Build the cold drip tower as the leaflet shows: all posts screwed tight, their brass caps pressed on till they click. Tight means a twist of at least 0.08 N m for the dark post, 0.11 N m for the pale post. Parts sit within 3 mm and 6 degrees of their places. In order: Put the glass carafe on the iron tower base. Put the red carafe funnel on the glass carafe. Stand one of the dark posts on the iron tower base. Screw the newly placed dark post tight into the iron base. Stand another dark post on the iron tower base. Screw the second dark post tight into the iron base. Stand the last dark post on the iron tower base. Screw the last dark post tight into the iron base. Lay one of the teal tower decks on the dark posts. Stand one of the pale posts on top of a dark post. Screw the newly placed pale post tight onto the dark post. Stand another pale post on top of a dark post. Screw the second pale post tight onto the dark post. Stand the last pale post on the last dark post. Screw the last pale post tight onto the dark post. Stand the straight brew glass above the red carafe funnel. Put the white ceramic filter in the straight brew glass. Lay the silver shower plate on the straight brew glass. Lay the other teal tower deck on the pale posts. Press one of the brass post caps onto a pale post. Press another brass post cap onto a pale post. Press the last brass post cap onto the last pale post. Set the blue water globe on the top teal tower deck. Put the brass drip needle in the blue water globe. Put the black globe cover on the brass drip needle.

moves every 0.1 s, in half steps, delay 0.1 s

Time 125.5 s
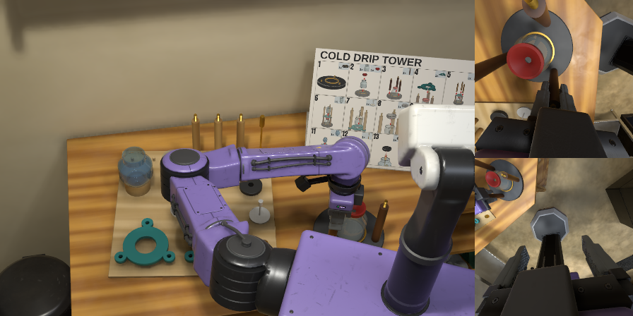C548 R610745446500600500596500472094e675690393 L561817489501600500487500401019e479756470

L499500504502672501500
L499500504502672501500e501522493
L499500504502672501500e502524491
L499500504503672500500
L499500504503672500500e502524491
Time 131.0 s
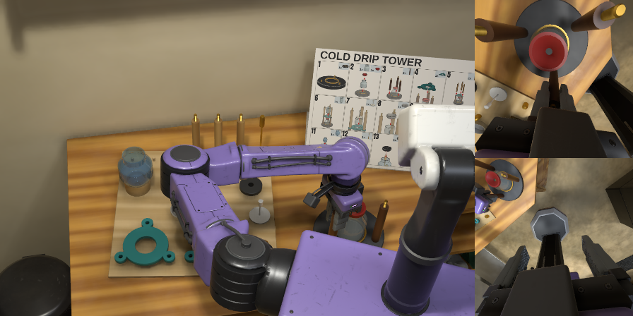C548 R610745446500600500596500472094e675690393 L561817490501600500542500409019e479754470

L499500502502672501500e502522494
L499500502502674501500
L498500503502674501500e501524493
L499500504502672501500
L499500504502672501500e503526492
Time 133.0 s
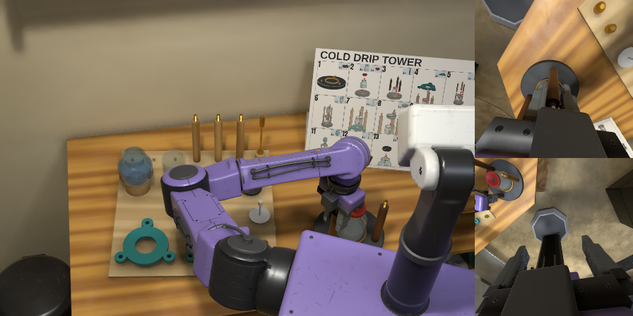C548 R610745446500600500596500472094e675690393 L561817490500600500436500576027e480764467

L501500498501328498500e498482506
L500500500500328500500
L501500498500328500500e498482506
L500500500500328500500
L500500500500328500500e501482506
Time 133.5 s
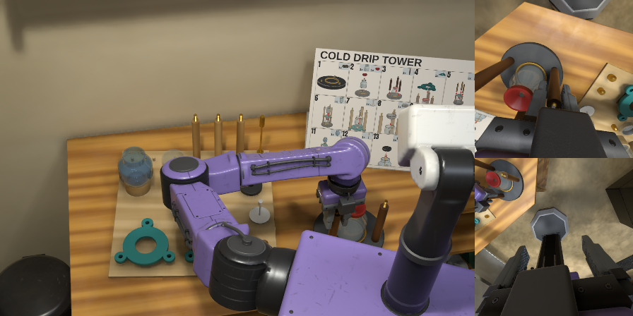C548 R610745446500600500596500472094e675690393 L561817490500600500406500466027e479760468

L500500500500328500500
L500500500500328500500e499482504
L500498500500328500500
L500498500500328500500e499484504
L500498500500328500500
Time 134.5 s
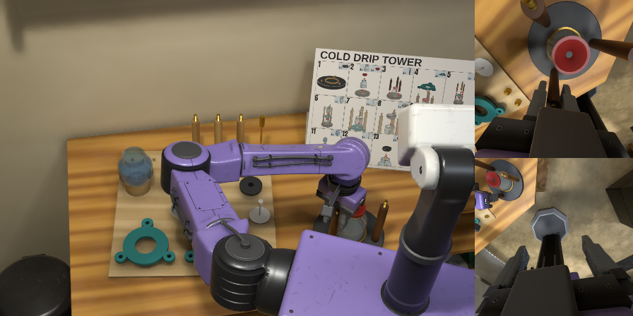C548 R610745446500600500596500472094e675690393 L561817490500600501578500438027e479752471

L500500500498352499500
L500500500500380500486
L500498500500422500500
hold
L501498498500482500500
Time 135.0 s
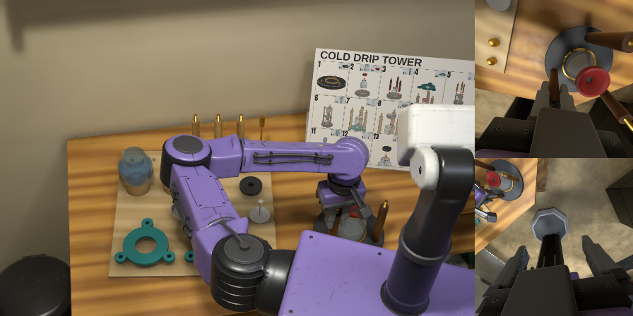C548 R610745446500600500596500472094e675690393 L560817490500600500596500527019e479748472

hold
hold
L503498500500500500490
hold
hold
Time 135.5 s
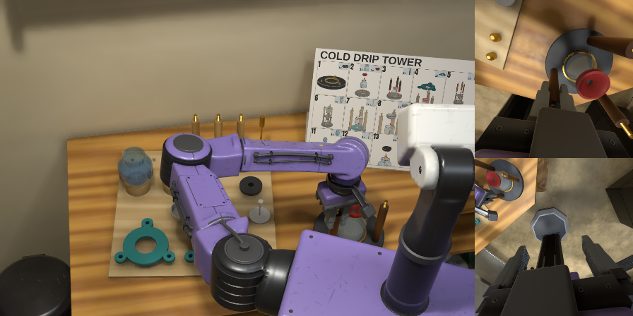C548 R610745446500600500596500472094e675690393 L560817490500600500595500532019e479748472

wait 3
L501500498500526500500e497510498
L501502498500554500500
L501504498500598500500e497522495
L501506498500630500500
L501506498500656500500e499526494
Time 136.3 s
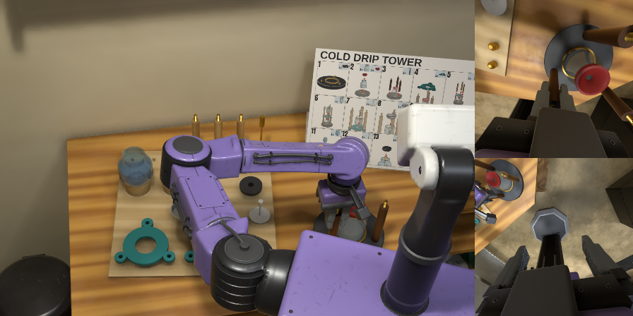C548 R610745446500600500596500472094e675690393 L560817490500600500599500512019e479749471

L500508500500666500500
L500508500500672500500e498528493
L500508500500674500500e498528493
L500508500502674501500e499532492
L499508502502674501500e499528492
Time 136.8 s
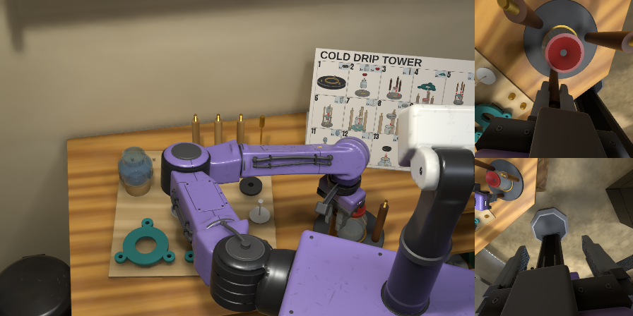C548 R610745446500600500596500472094e675690393 L561817490500600500569500428019e479753471

L499508502502674501500e499526492
L498508503502674501500e501524493
L498508503502674501500e501524493
L498508503502674501500e501524493
L498508503502674501500e499524492
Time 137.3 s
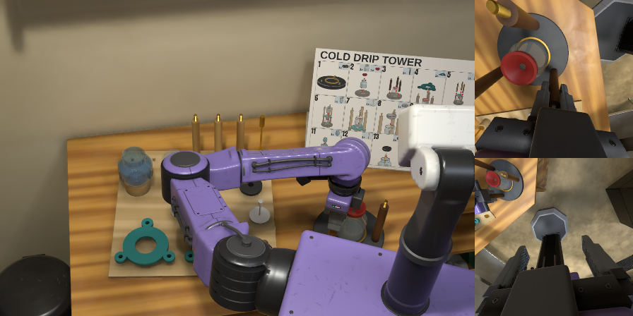C548 R610745445500600500596500472094e675690393 L561818489500600500455500411019e479757469

L499508504502674501500e501524493
L499508504502674501500e499524492
L499508504502674501500e502526491
L501508506502674501500e502524491
L501508506502674501500e502524491
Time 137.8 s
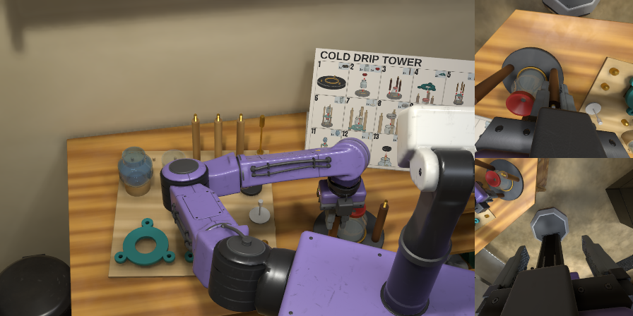C548 R610745445500600500596500473094e675690393 L560818489500600500400500501019e479761468

L501508506500674500500e502524491
L500506503500672500500e502524491
L499506502500652503500
L497506500502624501500
L497506500500582500500
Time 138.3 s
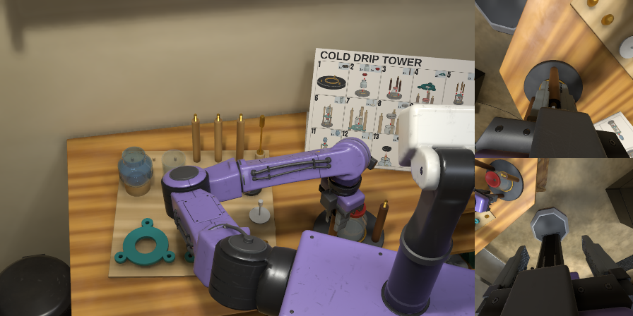C548 R610746446500600500596500472094e675690393 L561818490500600500454500589020e480765467

hold
hold
hold
hold
hold
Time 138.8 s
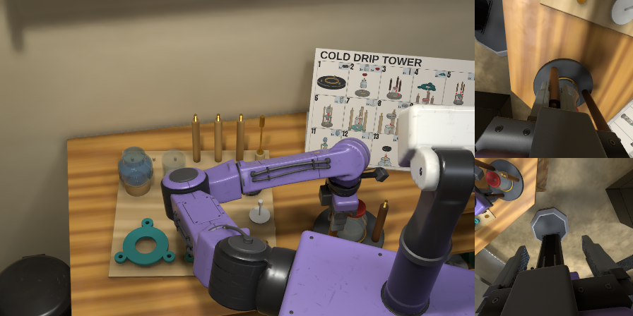C548 R610745446500600500596500472094e675690393 L561818489501600500487500599019e480766467

L496504502502504501513
hold
hold
L500500500
L501500498500500500500
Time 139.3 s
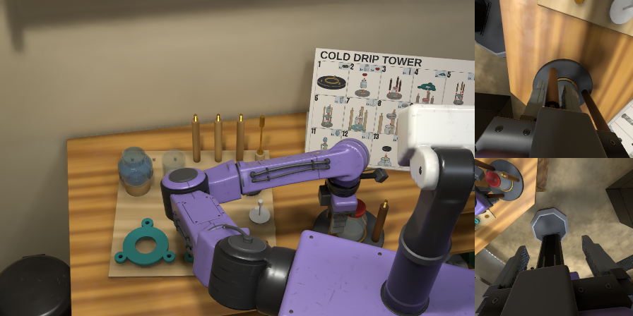C548 R610745446500600500596500472094e675690393 L561819490500600500488500599032e479766466

hold
L500500500
hold
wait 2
L500488500e503500500
L500472500e500494503
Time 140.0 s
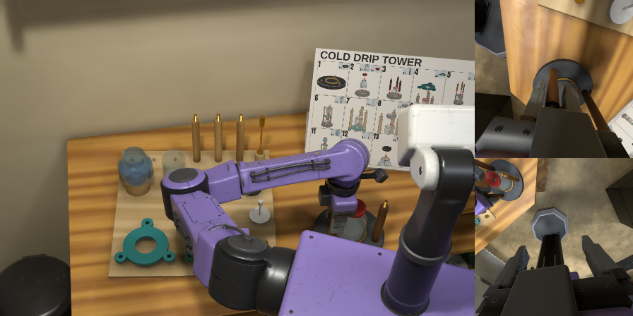C548 R610745446500600500596500472094e675690393 L561818490500600500489500599032e479766466

L500444500e501478508
L498418499500498500500e496460515
L493394499500490500500e495442519
L480388500500478500503e483434515
L446418501499464502500e452444496
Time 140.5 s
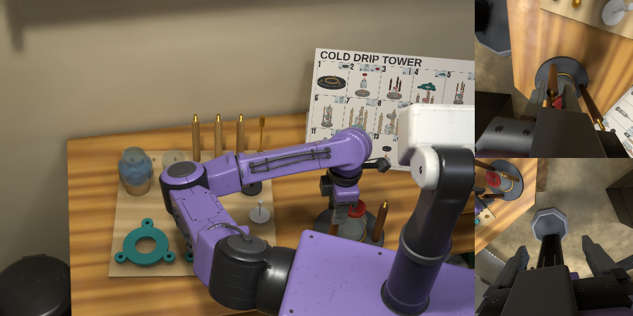C548 R610745446500600500596500472094e675690393 L560810490501600500488500599032e479761468

L409464503499454502500e421462471
L378512504499450502500e399484447
L365542504500450500504
L359558504500452500500
L361562503500454500500
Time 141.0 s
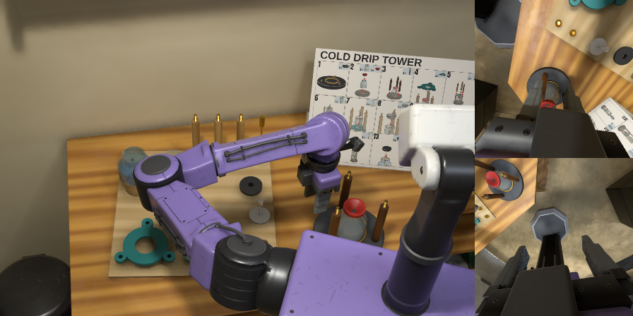C548 R610746446500600500596500472094e675690393 L548800490500600500465500594039e466754463

L362564504499456502500
L362566504499456502504
L361566503499456502500
L359566504500456500500
L359566504500456500500
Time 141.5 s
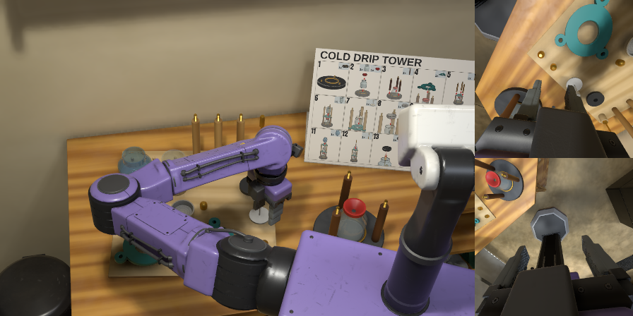C548 R610745446500600500596500472094e675690393 L522812491500600500439500579043e448750447

L362564504500456500504
L369560505500458500500
L381556503502460501500
L404544503502470501500
L430532501502478501500
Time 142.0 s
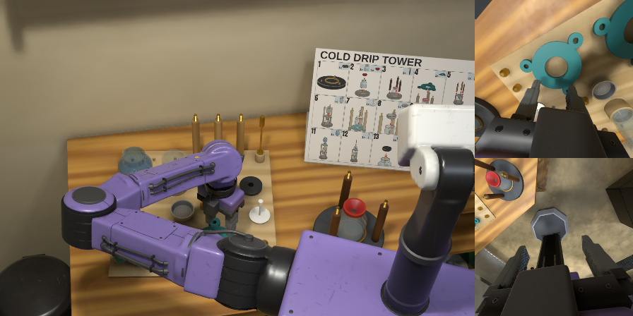C548 R610745446500600500596500472094e675690393 L494825492500600500417500556047e439743434

L459518501
L480508500500492500503
hold
hold
L500500500500500500500
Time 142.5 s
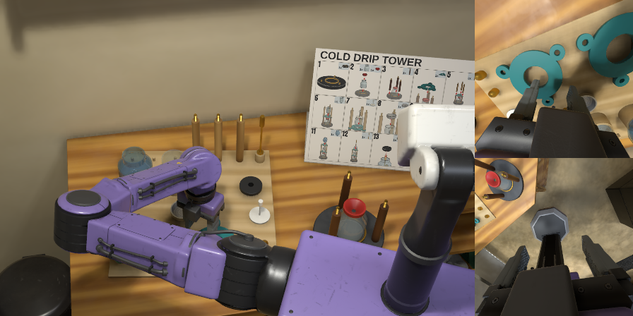C548 R610745446500600500596500472094e675690393 L485829492500600500412500548050e438741431

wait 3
L500508500
L500520500
L500540500
L501556498
L500556500
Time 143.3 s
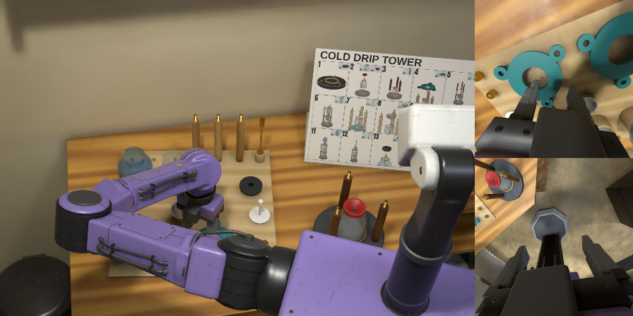C548 R610745446500600500596500472094e675690393 L485832492500600500412500547050e438741431

L500546500
L500528500
L500514500
hold
hold
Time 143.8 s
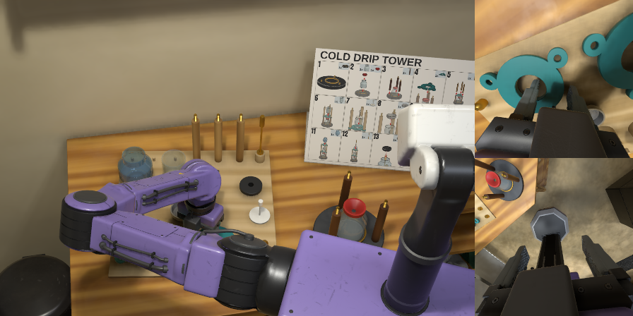C548 R610745446500600500596500472094e675690393 L485840492500600500412500548050e439744434

hold
L501500498500500500475
hold
hold
L500500500
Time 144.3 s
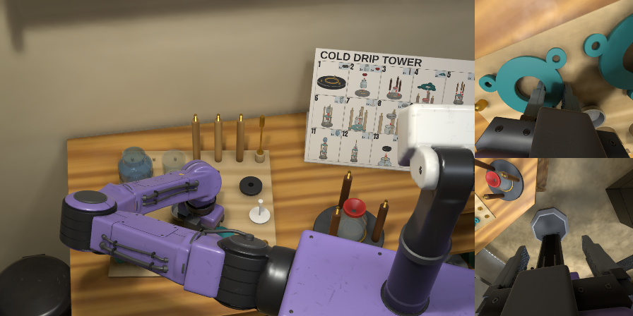C548 R610745446500600500596500472094e675690393 L485840492500600500412500548031e440744434

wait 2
L500488500500500500490
L503474502
L518450509500498500500
L538432520500496500500
L567422535
L591422549500494500500
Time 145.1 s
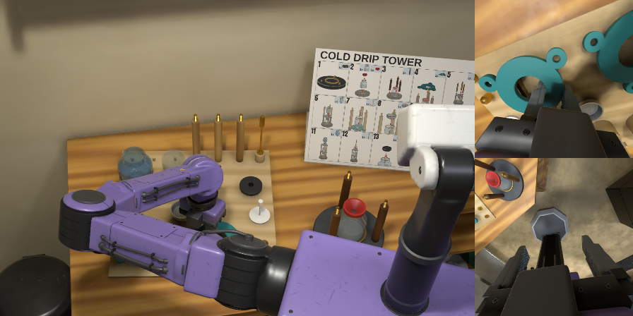C548 R610745446500600500596500472094e675690393 L486836493500600500412500547031e439743434

L608428559500494500500
L618430564500494500500
L624430559500494500500
L626430550500494500500e570528585
L629428540500494500500e576524582
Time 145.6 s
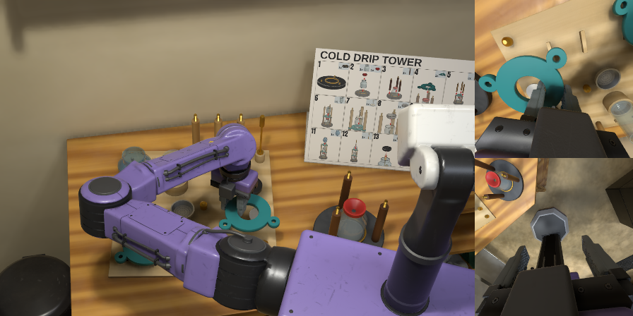C548 R610745446500600500596500472094e675690393 L506821503500600500410500543031e447748446

L632428529500494500500
L633428518500492500500
L635428506
L635428493500494500500
L634430485501494498500e586482559
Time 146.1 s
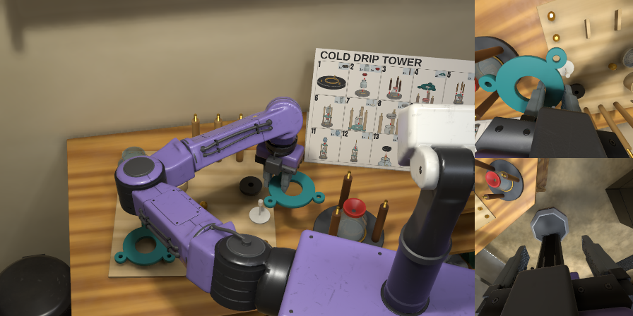C548 R610745446500600500596500472094e675690393 L530808509500600500408500539031e461751461

L632430477501494498500e589480555
L631438473501494498500e591482549
L621464472500494500500e588486541
L605496476500494500500e584498532
L575522482e561510520
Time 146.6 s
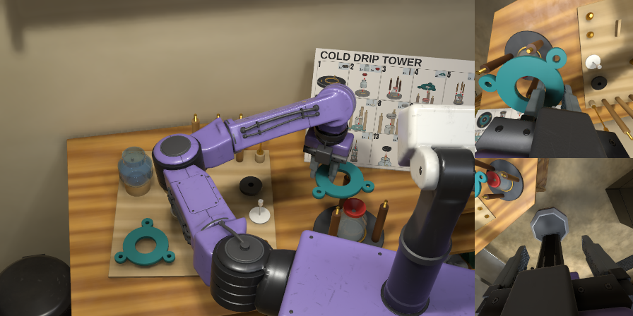C548 R610745446500600500596500472094e675690393 L555795505500600500407500536031e478747471

L544534489
hold
L504516498
hold
hold
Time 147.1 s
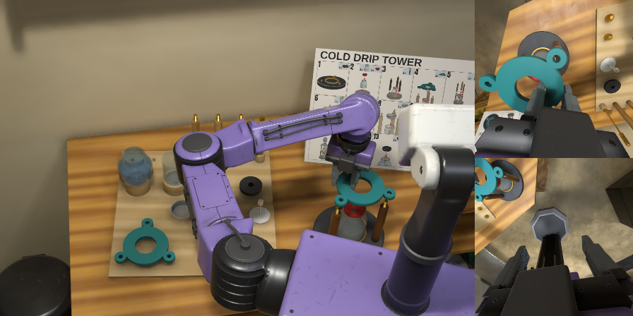C548 R610745446500600500596500472094e675690393 L564800503500600500406500534031e486749474

hold
hold
L498506499
L497514498500502500500
L497524498
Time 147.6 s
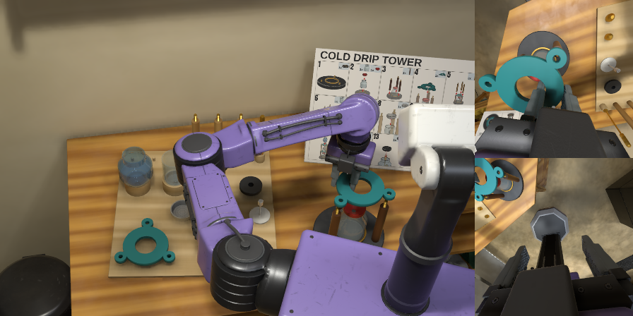C548 R610745446500600500596500472094e675690393 L564800503500600500406500534031e486749474

L497530498
L498534499
L498534499
L500532500
L500528500e501520496
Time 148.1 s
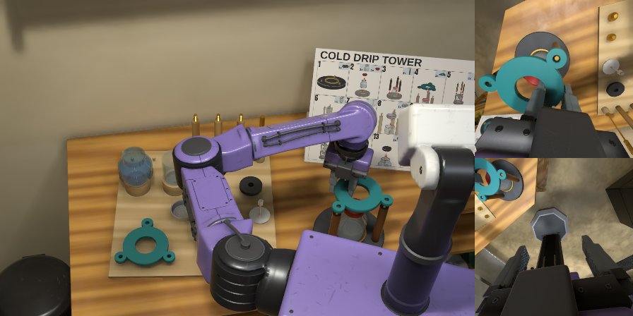C548 R610745446500600500596500472094e675690393 L564805503500600500406500535031e485751473

hold
L500510500
hold
hold
hold
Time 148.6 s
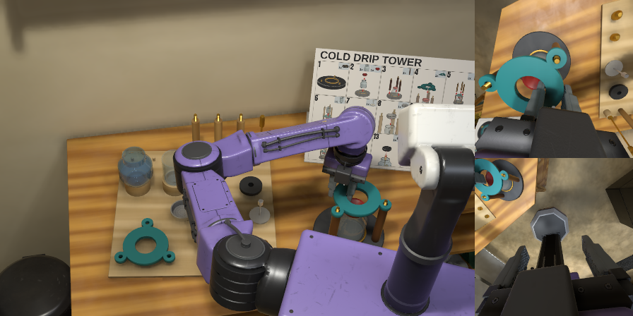C548 R610745446500600500596500472094e675690393 L564809503500600500406500535031e485754473

L500502500500500500513
hold
hold
hold
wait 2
L500486500
